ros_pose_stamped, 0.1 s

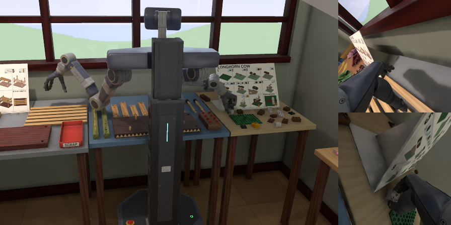R 220 -472 22, -29 -18 -94, 52 -86 0, 15, tips 15 26 124, 15 67 125, 7 45 63, -10 42 56, -22 41 51. L 433 580 122, 0 0 -100, -50 -87 0, 96, tips 15 12 123, 21 -106 124, 4 -106 125, -13 -107 122, -28 -104 102. Base. Camera -1566 270 804, 90 -18 -39, -18 -98 3
right_pose: {position: {x: 0.2199, y: -0.4721, z: 0.0216}, orientation: {x: 0.948, y: 0.265, z: -0.168, w: 0.047}}
right_gripper: {position: 0.0150}
right_thumb: {thumb_x: 0.0154, thumb_y: 0.0260, thumb_z: 0.1241}
right_index: {index_x: 0.0147, index_y: 0.0667, index_z: 0.1250}
right_middle: {middle_x: 0.0068, middle_y: 0.0452, middle_z: 0.0625}
right_ring: {ring_x: -0.0099, ring_y: 0.0422, ring_z: 0.0559}
right_little: {little_x: -0.0217, little_y: 0.0412, little_z: 0.0508}
left_pose: {position: {x: 0.4334, y: 0.5803, z: 0.1217}, orientation: {x: 0.966, y: -0.259, z: 0.001, w: 0.002}}
left_gripper: {position: 0.0960}
left_thumb: {thumb_x: 0.0150, thumb_y: 0.0120, thumb_z: 0.1231}
left_index: {index_x: 0.0211, index_y: -0.1057, index_z: 0.1242}
left_middle: {middle_x: 0.0040, middle_y: -0.1062, middle_z: 0.1253}
left_ring: {ring_x: -0.0126, ring_y: -0.1069, ring_z: 0.1215}
left_little: {little_x: -0.0282, little_y: -0.1044, little_z: 0.1022}
base: {forward: 0.0000, left: 0.0000, turn_left: 0.000}

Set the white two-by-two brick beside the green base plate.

right_pose: {position: {x: 0.2194, y: -0.4714, z: 0.0195}, orientation: {x: 0.948, y: 0.265, z: -0.168, w: 0.047}}
right_gripper: {position: 0.0000}
right_thumb: {thumb_x: 0.0173, thumb_y: 0.0493, thumb_z: 0.1161}
right_index: {index_x: 0.0184, index_y: 0.0437, index_z: 0.1172}
right_ring: {ring_x: -0.0104, ring_y: 0.0417, ring_z: 0.0565}
right_little: {little_x: -0.0210, little_y: 0.0404, little_z: 0.0515}
left_pose: {position: {x: 0.4334, y: 0.5804, z: 0.1214}, orientation: {x: 0.966, y: -0.259, z: 0.000, w: 0.002}}
base: {forward: -0.0001, left: -0.0001, turn_left: 0.000}
